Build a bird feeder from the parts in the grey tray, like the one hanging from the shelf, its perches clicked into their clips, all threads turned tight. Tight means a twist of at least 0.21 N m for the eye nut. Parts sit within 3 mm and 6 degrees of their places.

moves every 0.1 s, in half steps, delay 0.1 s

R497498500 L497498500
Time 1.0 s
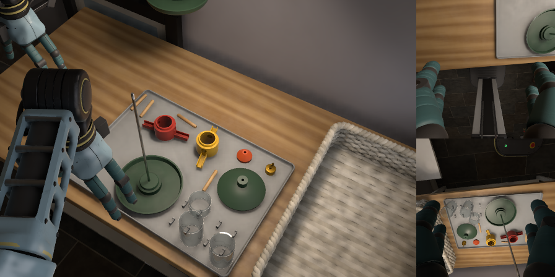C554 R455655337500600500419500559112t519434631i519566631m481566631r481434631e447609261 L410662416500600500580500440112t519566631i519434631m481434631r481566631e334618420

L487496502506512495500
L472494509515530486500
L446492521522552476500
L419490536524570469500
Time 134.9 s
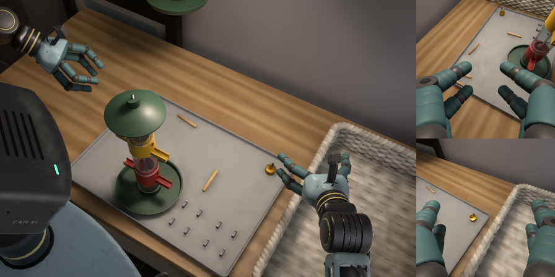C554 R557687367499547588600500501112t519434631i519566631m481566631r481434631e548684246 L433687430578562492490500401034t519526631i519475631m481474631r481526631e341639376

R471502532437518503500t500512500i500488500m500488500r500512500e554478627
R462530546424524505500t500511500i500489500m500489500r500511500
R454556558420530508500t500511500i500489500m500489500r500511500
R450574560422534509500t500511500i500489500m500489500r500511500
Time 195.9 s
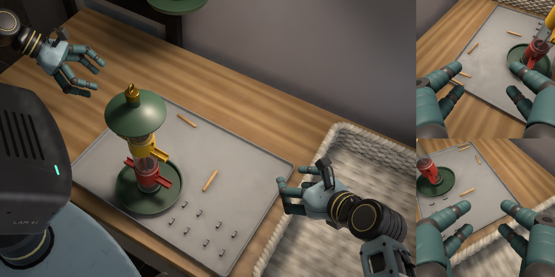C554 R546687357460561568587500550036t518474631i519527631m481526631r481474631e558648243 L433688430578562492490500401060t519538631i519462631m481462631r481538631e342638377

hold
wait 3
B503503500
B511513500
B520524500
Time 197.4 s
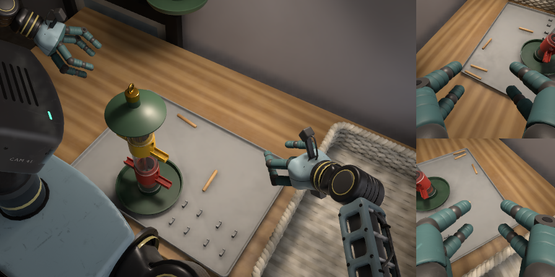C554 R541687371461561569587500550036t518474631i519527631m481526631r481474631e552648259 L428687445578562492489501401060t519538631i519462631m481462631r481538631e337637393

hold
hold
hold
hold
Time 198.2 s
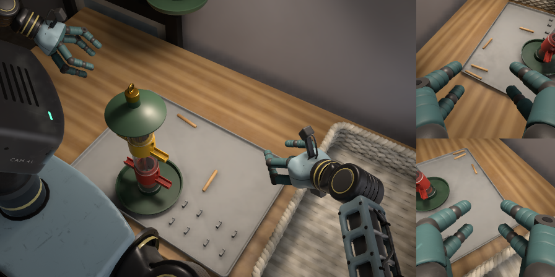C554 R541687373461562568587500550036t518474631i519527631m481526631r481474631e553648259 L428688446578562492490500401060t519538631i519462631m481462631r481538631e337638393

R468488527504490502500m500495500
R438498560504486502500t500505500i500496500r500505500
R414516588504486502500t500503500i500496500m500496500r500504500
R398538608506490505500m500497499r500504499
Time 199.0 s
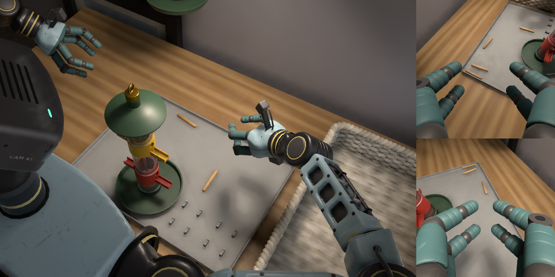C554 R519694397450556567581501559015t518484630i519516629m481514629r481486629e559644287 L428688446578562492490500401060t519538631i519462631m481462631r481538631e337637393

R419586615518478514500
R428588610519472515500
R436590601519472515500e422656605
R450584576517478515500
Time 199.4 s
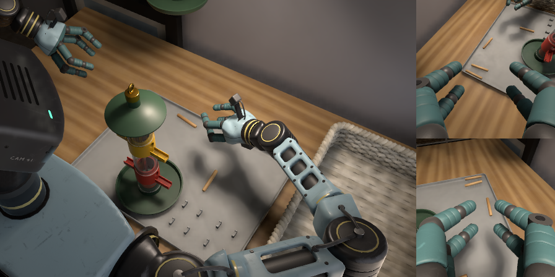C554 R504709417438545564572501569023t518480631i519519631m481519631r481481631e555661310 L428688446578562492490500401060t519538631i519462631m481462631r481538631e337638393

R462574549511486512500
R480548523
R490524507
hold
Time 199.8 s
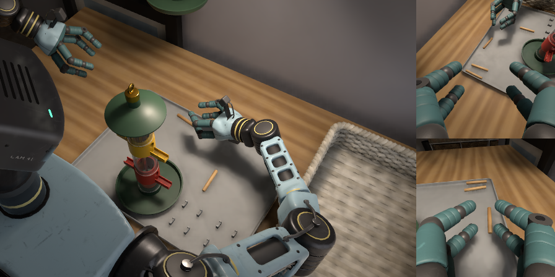C554 R496721428428536559563500577023t518480631i519519631m481519631r481481631e543679322 L428689447578562492490500401060t519538631i519462631m481462631r481538631e337637393

R500500497500500500500
hold
hold
hold
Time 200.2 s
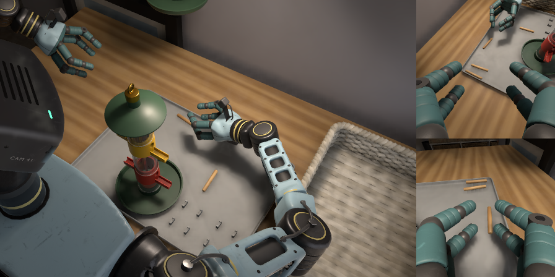C554 R496722428428536559563500577023t518480631i519519631m481519631r481481631e542680322 L428688446578562492490500401060t519538631i519462631m481462631r481538631e337638393

hold
hold
R503498498
hold
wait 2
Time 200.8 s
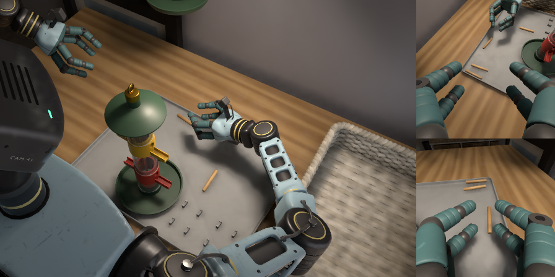C554 R496722428428536559563500577023t518480631i519519631m481519631r481481631e542680322 L428688446578562492490500401060t519538631i519462631m481462631r481538631e337638393

R484528512
R471556525
R466570528
R476564521
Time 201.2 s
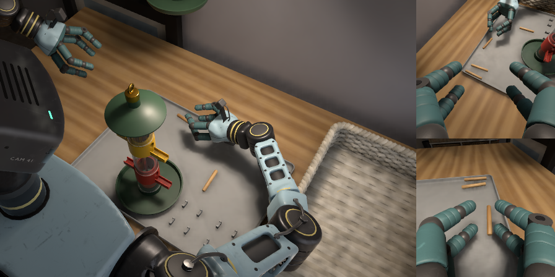C554 R494728431427536559563500578023t518480631i519519631m481519631r481481631e539682325 L428688446578562492490500401060t519538631i519462631m481462631r481538631e337638393

R486542508
R496520501
hold
Rm500501500
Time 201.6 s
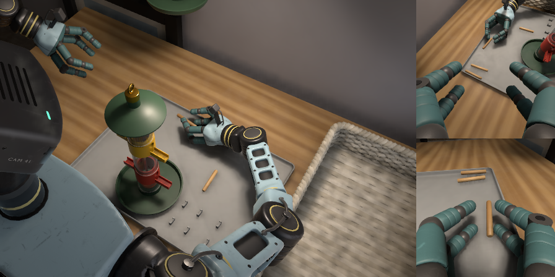C554 R491733433428536559563499577023t518480631i519519631m481519631r481481631e532686329 L428688446578562492490500401060t519538631i519462631m481462631r481538631e337637393

hold
hold
Rt500504500i500494500m500496500r500505500
R502504499
R502502499t500504500i500494500m500495500
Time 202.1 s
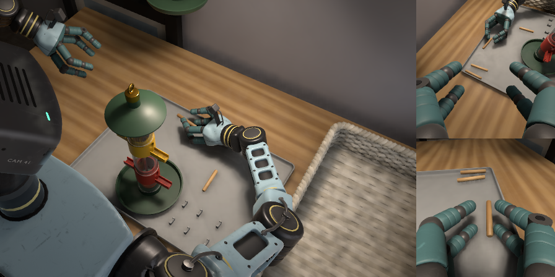C554 R491734433428536560564499577021t518481631i519519631m481518631r481481631e532686329 L428688446578562492490500401060t519538631i519462631m481462631r481538631e337638393

Rt500504500i500494500m500495500r500507499
R499502498t500504500i500494500m500494500r500507499
Rt500504501i500494500m500494500r500506500
R498500497t500505500i500494500m500494499r500505500
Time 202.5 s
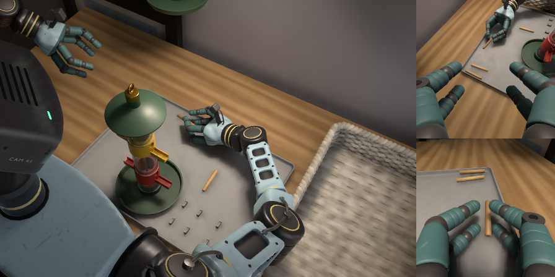C554 R492733433428536560564499577008t518486631i519511631m481516632r481486631e532686329 L428688446578562492490500401060t519538631i519462631m481462631r481538631e337638393

Rt500505500i500495500m500493499r500505500
Rt500506500m500492499r500505500
Rt500505500r500505500
R496502495t500502499i500495498m500493498r500505498
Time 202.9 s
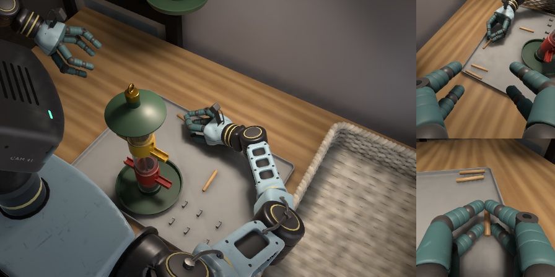C554 R492733433428536560564500577000t518492631i519506632m481514632r481491632e532686329 L428688446578562492490500401060t519538631i519462631m481462631r481538631e337638393

Rt500502498i500494497m500493497r500505497
hold
hold
Rt500502499
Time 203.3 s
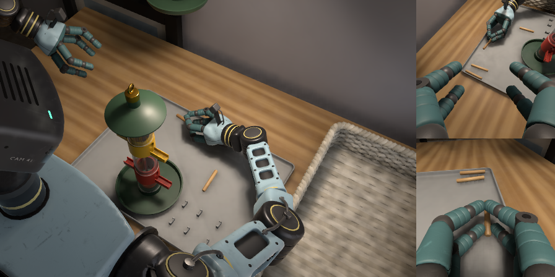C554 R491733433428536560564500577000t518492631i519505631m481514632r481492631e532686329 L428688446578562492490500401060t519538631i519462631m481462631r481538631e337638393

hold
Ri500495498
hold
hold
R499474488497500502500
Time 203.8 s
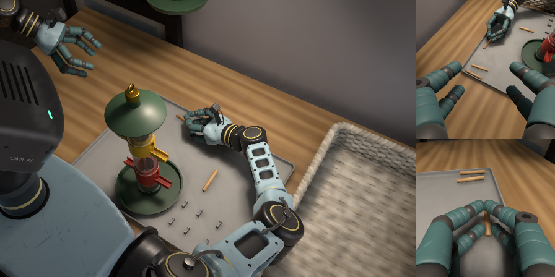C554 R491733433428536560564500577000t518492631i519505631m481514632r481492631e532686329 L428688446578562492490500401060t519538631i519462631m481462631r481538631e337638393

R499446478495498504500t500502499i500496498e532486476
R504424449490498507500m500493497
R506424412484498509500
R507434377481500512500
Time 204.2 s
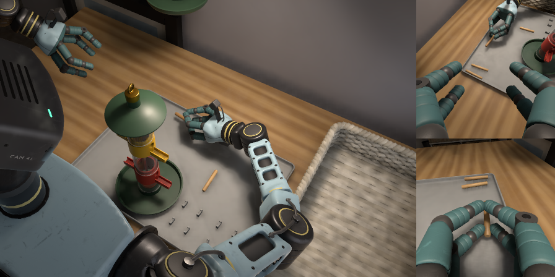C554 R491727430427536558563503577000t518492631i519505631m481513632r481492631e537684325 L428689447578562492490500401060t519538631i519462631m481462631r481538631e337637393

R505442355478498511500
R508448346479498509500t500502499e569444380
R508452343478496507500e556436379
R512460340477496510500
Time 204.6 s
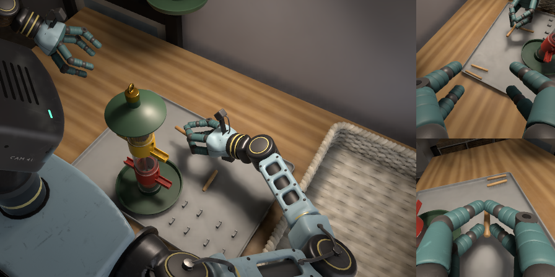C554 R493716408426539554563515576000t518492631i519505631m481513631r481491631e551676306 L428688446578562492490500401060t519538631i519462631m481462631r481538631e337638393

R514468341478494511500
R518484345481492517500
R521498356483492521500
R520508384485492524500
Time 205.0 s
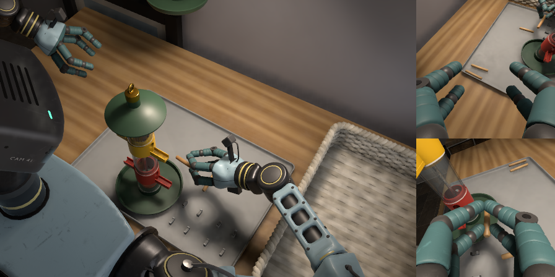C554 R495711381423541548561528574000t518492631i519505631m481513631r481491631e557667283 L428688446578562492489500401060t519538631i519462631m481462631r481538631e337638393

R517512414487492522500
R511510449491494517500
hold
hold
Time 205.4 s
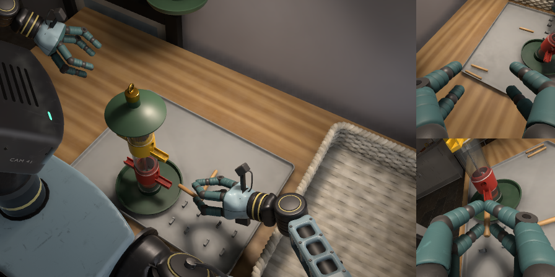C554 R498712365416535542554541574000t518492631i519505631m481513631r481491631e555664271 L428688446578562492490500401060t519538631i519462631m481462631r481538631e337638393

hold
Ri500497498
Rt500501499
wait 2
R499500498
hold
R499502498
hold
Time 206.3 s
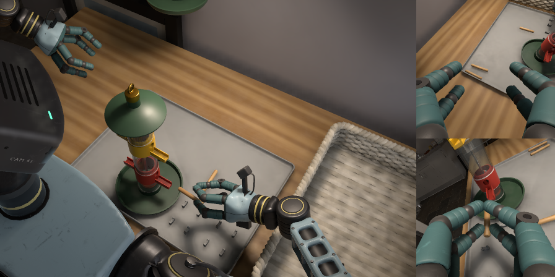C554 R498713364415534541553542574000t518491630i519505630m481513631r481491631e555664271 L428688446578562492490500401060t519538631i519462631m481462631r481538631e337638393

R499500498
hold
Rt500502500
R484500509
R456502531t500502499i500496499
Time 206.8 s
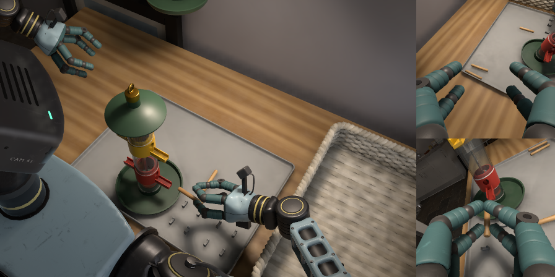C554 R498713364415534541553542574000t518491631i519505630m481513631r481491631e555664271 L428688446578562492490500401060t519538631i519462631m481462631r481538631e337638393

R437508546e504528555
R435516550t500502499
R449518539
R469516521
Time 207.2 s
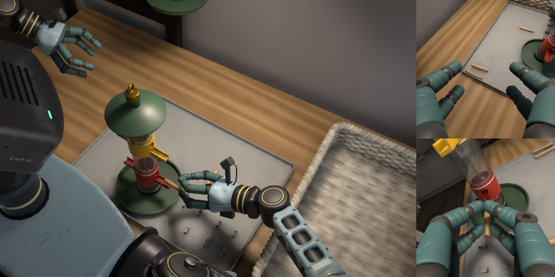C554 R488715371415534541552542574000t518491630i519504631m481513631r481491631e556668279 L428688446578562492490500401060t519538631i519462631m481462631r481538631e337638393

R484512509
R493510500
R497508500
R499504498
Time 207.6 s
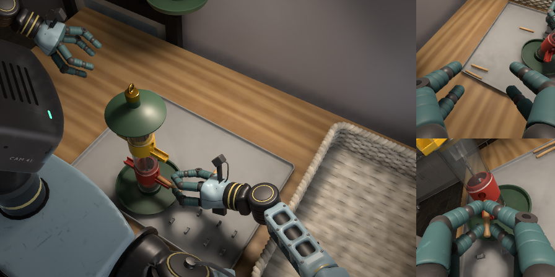C554 R485717374415534541553542574000t518491630i519504631m481513631r481491631e555671283 L428688446578562492490500401060t519538631i519462631m481462631r481538631e337638393

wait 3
Rt500501499i500498498m500495498r500504498
Rt500497500i500504500m500499499r500499499
R500498497t500490500i500513500m500505499r500491500
Rt500488501i500517501m500508500r500488501
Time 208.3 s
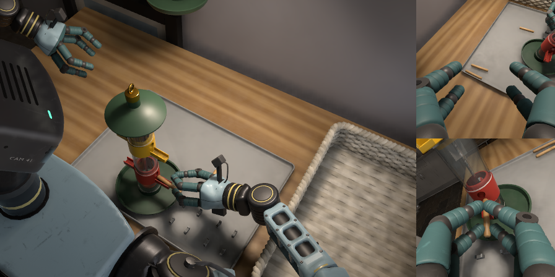C554 R485717374415534541553542574000t518490630i519505630m481513631r481491631e555671283 L428688446578562492490500401060t519538631i519462631m481462631r481538631e337638393

Rm500508500r500489501
Ri500507500m500505500r500494500
Rt500499500m500502500
hold
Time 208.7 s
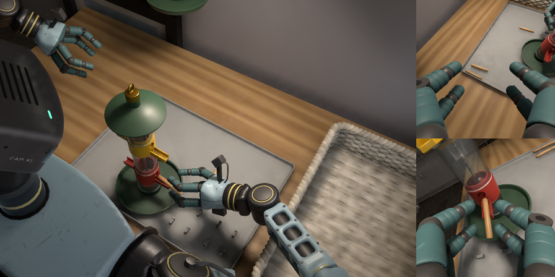C554 R485717374415534541553542574025t518479631i519520631m481520631r481480631e555671283 L428688446578562492490500401060t519538631i519462631m481462631r481538631e337638393

hold
hold
hold
R496492505500498500500
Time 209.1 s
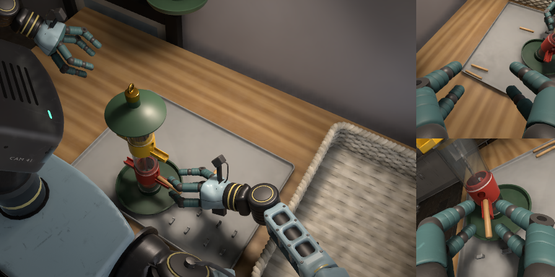C554 R485717374415534541553542574025t518479631i519521631m481521631r481479631e555671283 L428688446578562492490500401060t519538631i519462631m481462631r481538631e337638393

R491488514500496500500
R483490531500494500500
R477498543500492500500
R476506544500492500500
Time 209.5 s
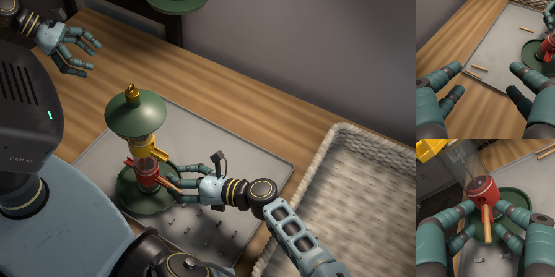C554 R484716376415534540551542575025t518479631i519521631m481521631r481479631e555672286 L428688446578562492490500401060t519538631i519462631m481462631r481538631e337638393

R481510537500494500500
R489512521
R496514508
R501514502502500499500
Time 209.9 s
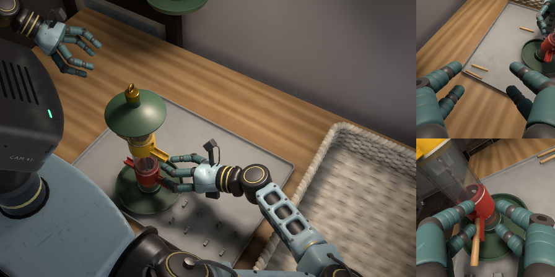C554 R480717383413534536548543577025t518479631i519521631m481521631r481479631e554675294 L428689446578562492490500401060t519538631i519462631m481462631r481538631e337638393

R502514499
R502512499
Rr500504500
hold
